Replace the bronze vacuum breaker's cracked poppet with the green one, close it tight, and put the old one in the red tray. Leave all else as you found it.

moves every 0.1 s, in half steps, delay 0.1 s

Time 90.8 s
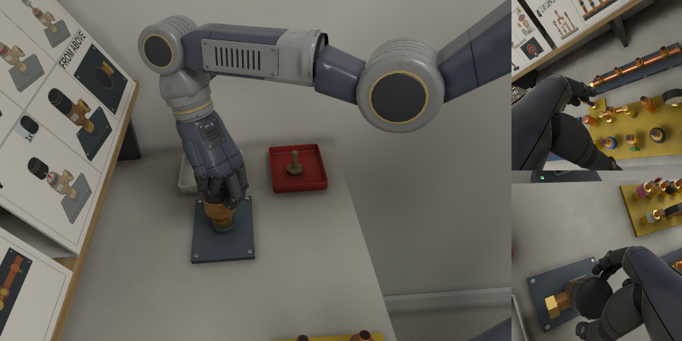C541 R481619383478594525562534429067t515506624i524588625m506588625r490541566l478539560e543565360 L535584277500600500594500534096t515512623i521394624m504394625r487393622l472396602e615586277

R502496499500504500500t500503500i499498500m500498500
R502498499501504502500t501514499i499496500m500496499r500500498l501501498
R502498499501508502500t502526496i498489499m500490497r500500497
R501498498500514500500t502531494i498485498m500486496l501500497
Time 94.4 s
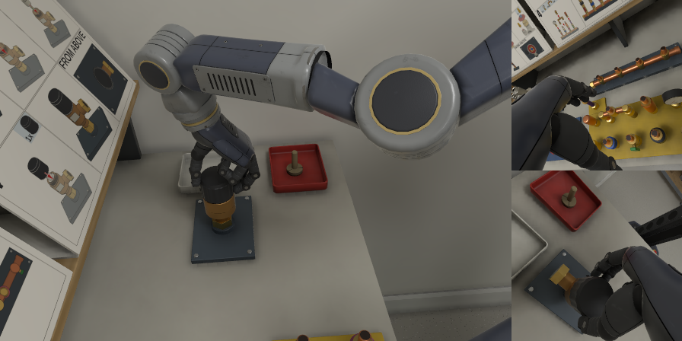C541 R481620383467594494593533518053t515513625i524581625m506581625r490543556l478542551e538561339 L535584277500600500594500534096t515512623i521394624m504394625r487393622l472396602e615586277

R502496501499496502500t499499500i500501500m500501500
R502496501499492502500t499498500i500502500m500502500
R502496499501484502500t499497500i500503500m500503500
R502498501501464502500t499496500i500504500m500504500
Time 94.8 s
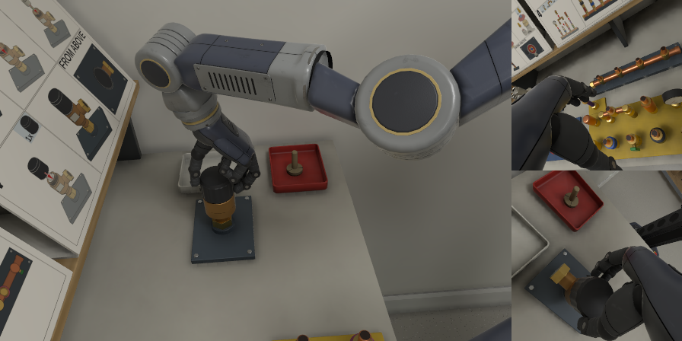C541 R481620383467594492592534521057t515511625i524583625m505583625r490543556l478542551e538561339 L535584277500600500594500534096t515512623i521394624m504394625r487393622l472396602e615586277

R501498502500442500500t500493500i500506500m501507500r500498503l500499504e511514487
R499498502500416500500t501495500i500504500m501505500r500499503l500499503
R499498502500396500500t501498500i500501500m501502500r500498507l501498506
R499498502500386500500r500500504l501499503
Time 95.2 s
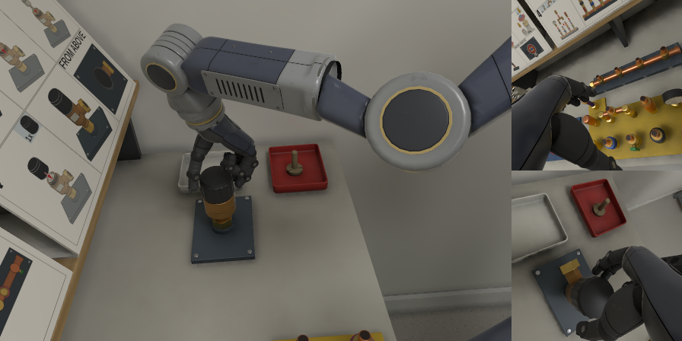C541 R481619383475594476568535565070t515505625i524589625m506589625r490542559l478541554e543567336 L535584277500600500594500534096t515512623i521394624m504394625r487393622l472396602e615586277

R496498501500384500500r500500504l500500503
R496498501500384500500r500500502l500500502
R496498499501386502500r500500502
R497500497501386502500
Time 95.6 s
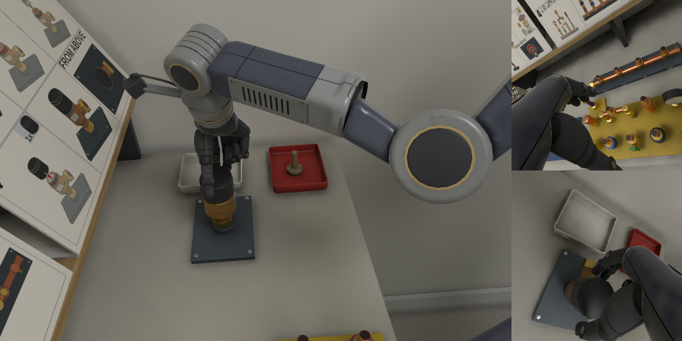C541 R480619383499594465504535594068t515505625i524588625m506589626r490541563l478540557e548573336 L535584277500600500594500534096t515512623i521394624m504394625r487393622l472396602e615586277

R498498494500384500500r500499501l501500501
R498498494500384500500r500499501
R498498494501386502500e500502521
R500498494501386502500r500500501l500500501
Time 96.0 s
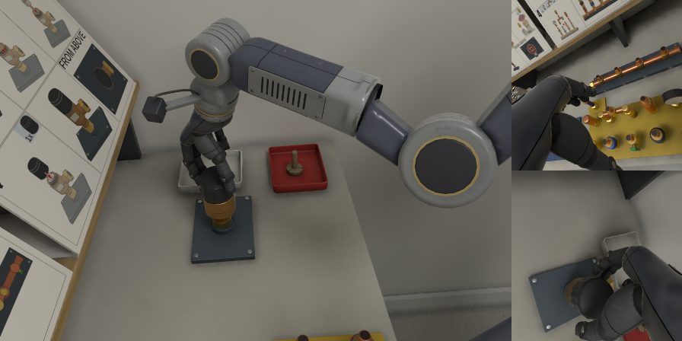C541 R480620383526594477430535563068t515505625i524588625m506589626r490541565l479539559e552577340 L535584277500600500594500534096t515512623i521394624m504394625r487393622l472396602e615586277

R502498491500384500500r500500501
R502498493500384500500
R504498493500386500500
R506498492500386500500
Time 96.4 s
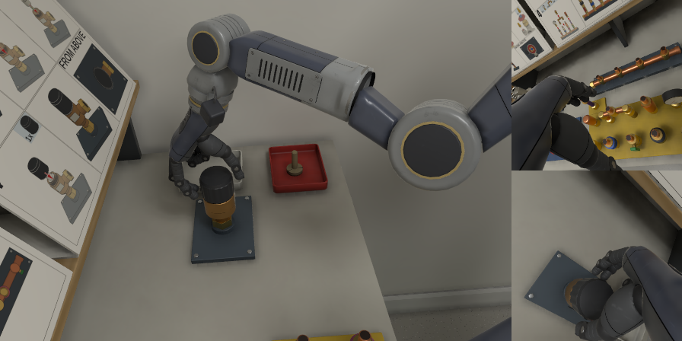C541 R480620383534594509409535476068t515505625i524588625m506589626r490540566l478539560e549575349 L535584277500600500594500534096t515512623i521394624m504394625r487393622l472396602e615586277

R509498493501386502500
R509496495499386502500
R510498497498384501500
R510498497500384500500e477466523
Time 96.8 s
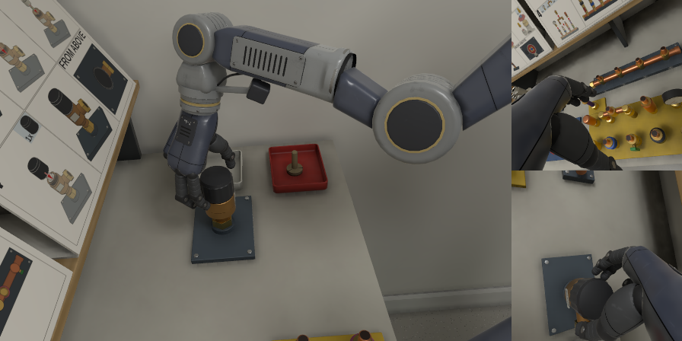C541 R480620382518594529451534420068t515505625i524588625m506589626r490540566l478539560e547571354 L535584277500600500594500534096t515512623i521394624m504394625r487393622l472396602e615586277

R510498499500386500500e480470516
R508496500500386500500
R509498502500394500500
R506498500500434500500
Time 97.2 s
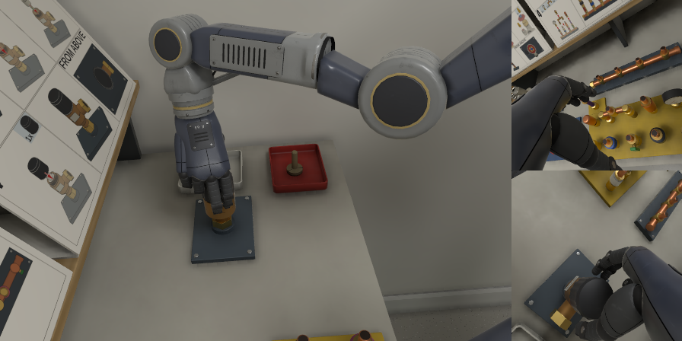C541 R481620383489594532531534411068t515505625i524588625m506589626r490540566l478539560e543566358 L535584277500600500594500534096t515512623i521394624m504394625r487393622l472396602e615586277

R504496501500478500500
hold
hold
Rt500502500i500496500m500496500
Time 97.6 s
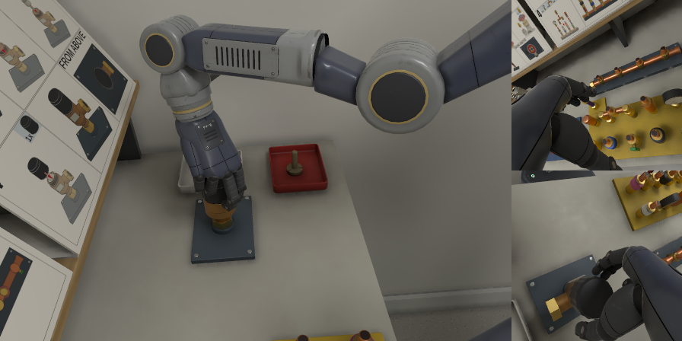C541 R481619383480594528555534424068t515505625i524588625m506589626r490540566l478539560e543565359 L535584277500600500594500534096t515512623i521394624m504394625r487393622l472396602e615586277

Rt500510500i500488500m500488500
R501498498500502500500t500510500m500488500
R501498498500504500500t500510500i500494500m500489500
R502498499501508502500t500503500i499498500m500498499
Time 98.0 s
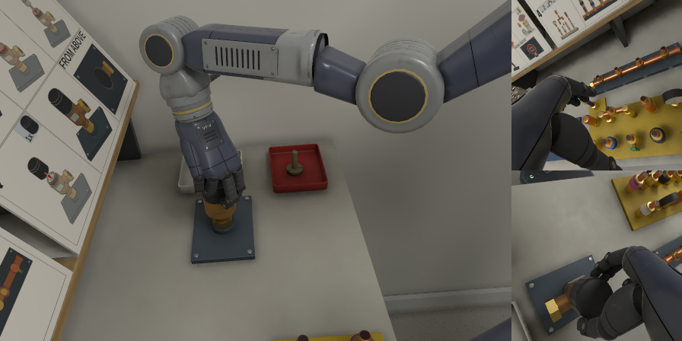C541 R481620382481594528555534423056t515510625i524581626m507581626r490540566l478539560e543565359 L535584277500600500594500534096t515512623i521394624m504394625r487393622l472396602e615586277

R502498499501516502500t501516498i499492499m499492498r500500498l501500498
R499498498500536500500t502528495i498486498m499487496r500500497
R498498499500556500500t503531493i498484497m499484495l501500497
R497496497501580502500t503533493i498482497m500482496r500500497
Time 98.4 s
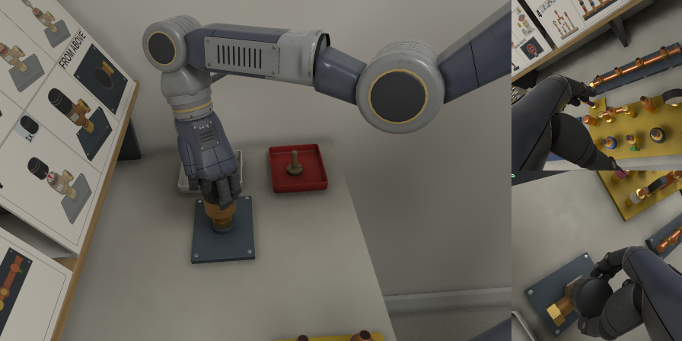C541 R481620383487594531538533414053t515512625i524581626m506581625r490540564l479539558e543565359 L535584277500600500594500534096t515512623i521394624m504394625r487393622l472396602e615586277

R495498497502598501500t503532493i498481497r500500497l501500497
R496498499502606501500m500482495
R496496501502606501500i498482497r500500497l500500498
R496498501502606499500l500500498
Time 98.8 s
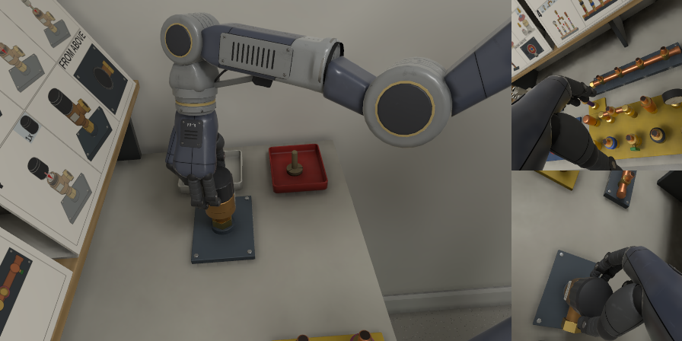C541 R480620383511594532469534411053t515512625i524580625m506580625r490540561l479539555e545569356 L535584277500600500594500534096t515512623i521394624m504394625r487393622l472396602e615586277

R499498502502606499500
R499496502502606499500r500501497l500501498e515520463
R499496504502608499500
R501496504502608499500
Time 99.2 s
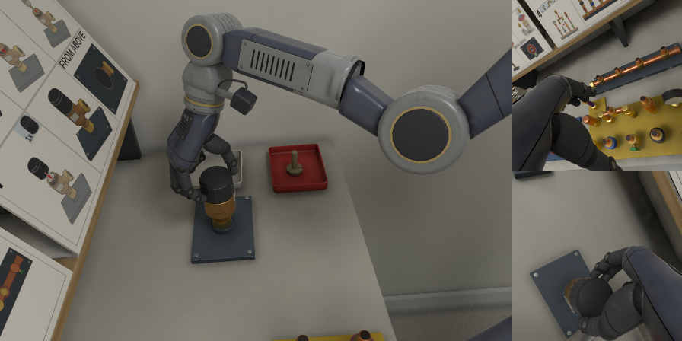C541 R480620383531594513414534461053t515512625i524580625m506580625r490541558l479540553e548574350 L535584277500600500594500534096t515512623i521394624m504394625r487393622l472396602e615586277

R503496503502606499500r500501499l500501499
R503496503501606498500
R503496503499606498500
R505496503499606498500r499501499l500501499
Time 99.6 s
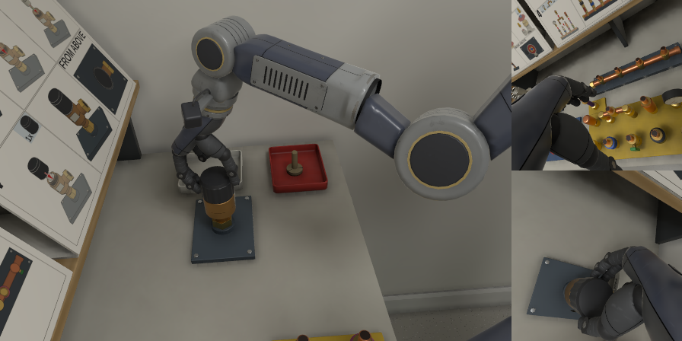C541 R480620383531594487413534536053t514512625i524580625m506580625r490542557l478541552e552577343 L535584277500600500594500534096t515512623i521394624m504394625r487393622l472396602e615586277

R507496502499606498500
R506496500499606498500
R508496500499608498500
R508496498499608498500e473470485
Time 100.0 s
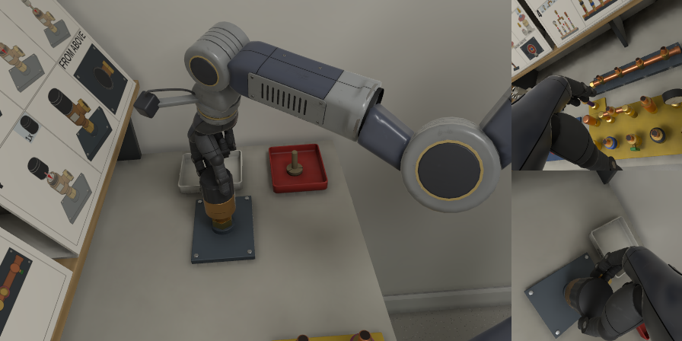C541 R480620384511594468466534588053t514512625i524580625m506580625r490542556l478542551e552577338 L535584277500600500594500534096t515512623i521394624m504394625r487393622l472396602e615586277

R508498498498606499500e468464488
R507498496498606499500
R507496494498604499500
R505496495498592499500
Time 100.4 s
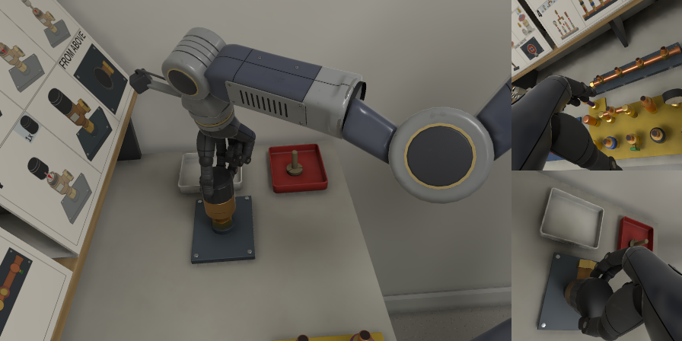C541 R481620384485594470540534585053t514512625i524580625m506580625r490542556l478542551e547571335 L535584277500600500594500534096t515512623i521394624m504394625r487393622l472396602e615586277

R505496495498574499500
R505496495496556501500t508532493r500501500
R505496495496542501500
R503496495496524501500t511532493
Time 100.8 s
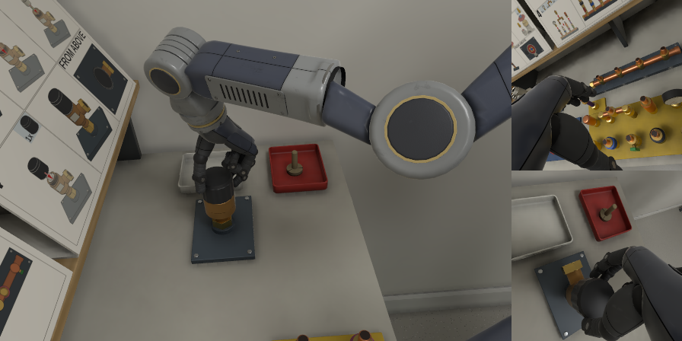C541 R481620384471594482579534552052t510513624i525579625m507581625r490543556l478542551e541565337 L534584277500600500594500534096t515512623i521394624m504394625r487393622l472396602e615586277

hold
hold
R503496495498512501500t511532493
R503496495498522501500
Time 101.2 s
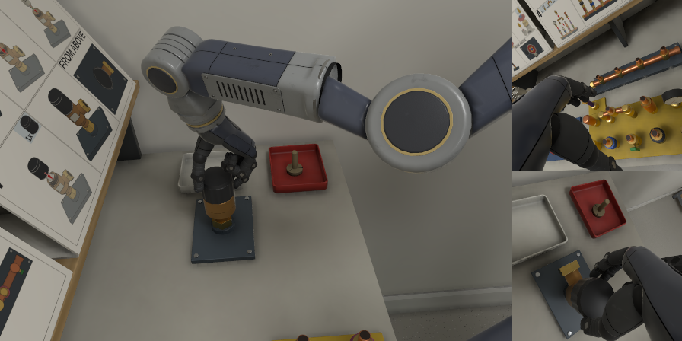C541 R481620384471594484582533547052t510513624i525579625m507581625r490543556l478542551e541564337 L535584277500600500594500534096t515512623i521394624m504394625r487393622l472396602e615586277

R503496495496524501500t513532493i496483497
R505496495496520501500
R505496495496514501500t518532493m498480496
hold
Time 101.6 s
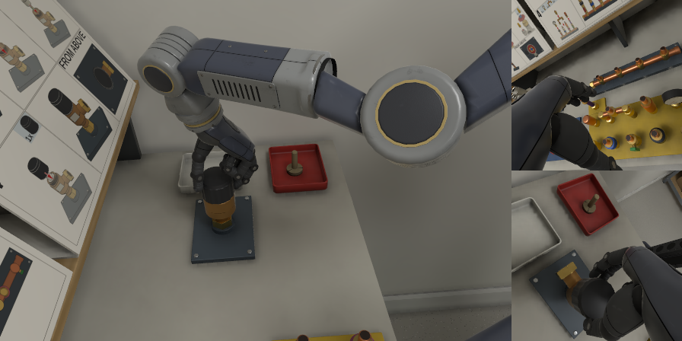C541 R481620384469594488586533538052t507513624i526579625m508581625r490543556l478542551e540563338 L534584277500600500594500534096t515512623i521394624m504394625r487393622l472396602e615586277

Rt520532493
Rt521531493m497481495
Rt515524496i497487498m498486497
Rt505508500i499496500m500495500
R501494498t499499500i500501500m501501500
Rt499498500i499502500m501502500
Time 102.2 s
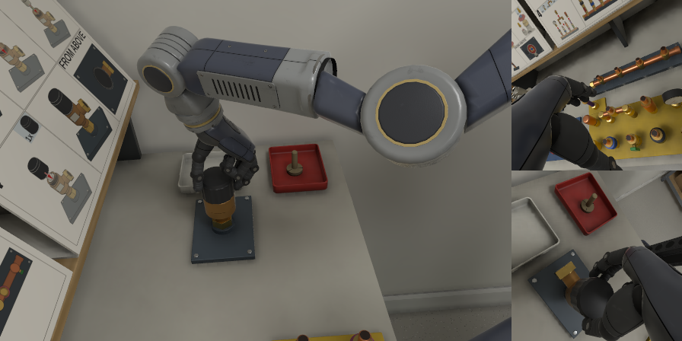C541 R481620383469594488587533537053t508513624i526580626m508582626r490543556l478542551e539562338 L535584277500600500594500534096t515512623i521394624m504394625r487393622l472396602e615586277

R501492498499502502500t500497500i499503500m500503500
R503478497499492502500t500496500i500503500m500503500
R504460499498482501500t503489500i499511500m499511500r500498503l500498503
R506442500500472500500t505487500i498515499m499514499r500499503l501497505
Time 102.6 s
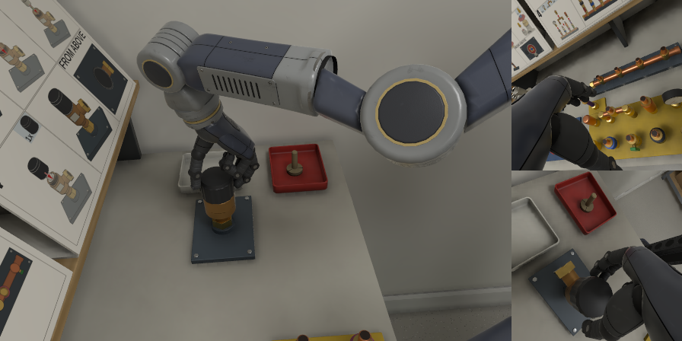C541 R481618383468594486586534538060t508510624i526584626m508586626r490543556l478542551e540563337 L535584277500600500594500534096t515512623i521394624m504394625r487393622l472396602e615586277

R511432501500462500500t505491500i498510500m499509500r500498507l500499503
R521434502500450500500t504496500i499503500m499502500r500500504l501499505
R530440502500444500500m499498500r500500503
R536452502500442500500r500500502l501499504e517522485
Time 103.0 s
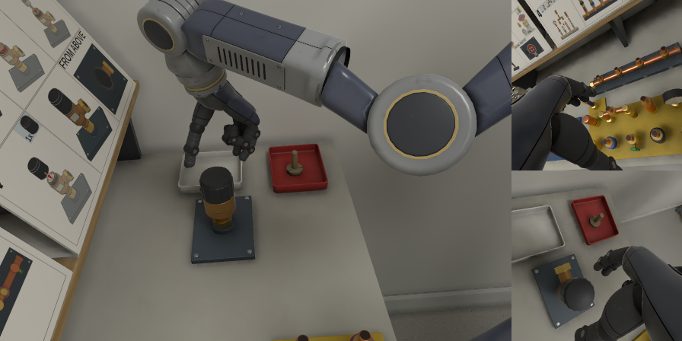C541 R484603383475594476568535565083t514498624i524596626m507597626r490541562l478540556e542565334 L535584277500600500594500534096t515512623i521394624m504394625r487393622l472396602e615586277

R538464502500444500500t501500500r500500502
R538470502500450500500r500500502
R535474500502454499500r500500502
R534478501502460499500r500499501e512512492
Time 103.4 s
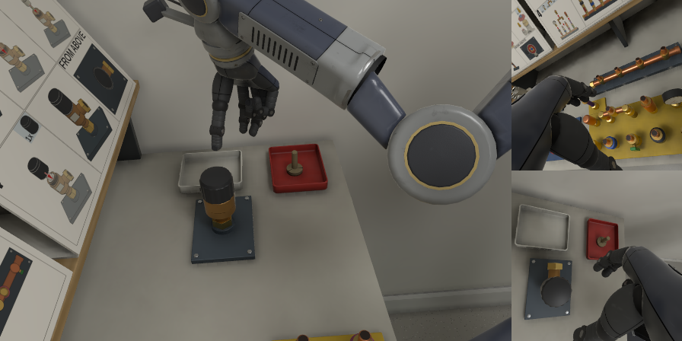C541 R491596384484594469540535585083t515498624i524596626m506595625r490541564l479539559e545569332 L535584277500600500594500534096t515512623i521394624m504394625r487393622l472396602e615586277

R527482501499468498500r500499501e504500484
R523486500499474498500e500494484
R518488499500480500500e500494484
R510492499e499494488
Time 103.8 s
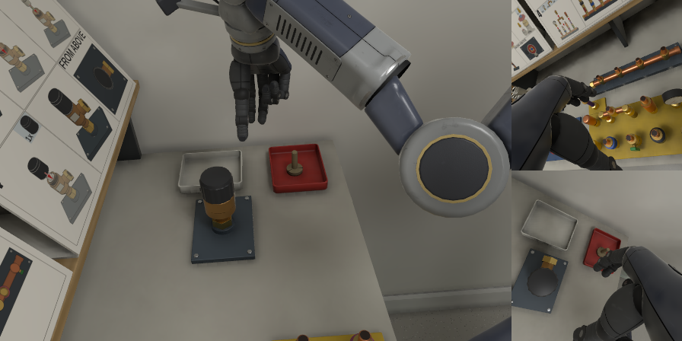C541 R498592384494594466516534593082t515498624i524596626m506595625r490540566l479539559e547570329 L535584277500600500594500534096t515512623i521394624m504394625r487393622l472396602e615586277

R504496499500498500500
R502498499
hold
hold
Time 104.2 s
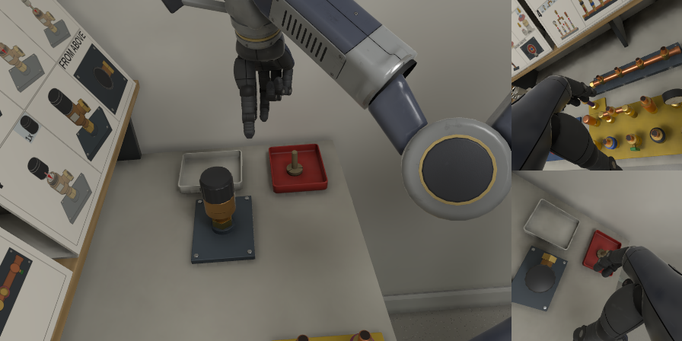C541 R498591384495594466513535593082t515498624i524596626m506595625r490540566l479539559e547570328 L535584277500600500594500534096t515512623i521394624m504394625r487393622l472396602e615586277

hold
hold
hold
hold
